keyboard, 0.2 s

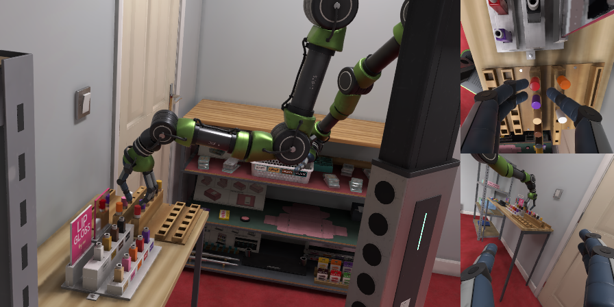R 270 592 1849, -77 -1 -63, -57 -43 70, 126, tips 0 -75 146, 12 74 147, -12 74 147. L -209 597 1350, 0 100 0, -95 0 30, 28, tips 0 23 145, 12 -22 146, -12 -22 147. Base. Camera 705, 3 31 95, 100 -10 0

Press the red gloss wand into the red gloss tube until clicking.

-
